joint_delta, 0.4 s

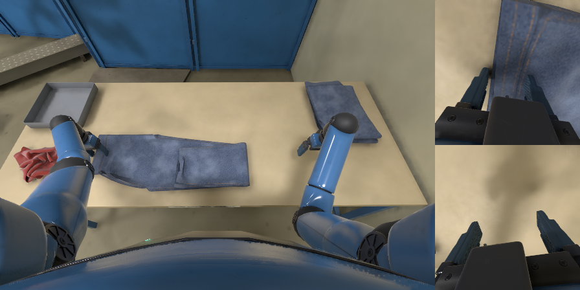R joints 25 12 100 2 -107 -24, 482 -392 912, 9 0 -100, 0 -100 0, 94. L joints 38 41 36 4 -80 -39, 526 551 818, 0 -8 -100, 0 -100 8, 60. Torso joints 732. Base. Head 0 60. Camera 97 0 1641, 50 0 -87, 0 -100 0

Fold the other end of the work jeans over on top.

L499504489500508500500 B500500500 E499500
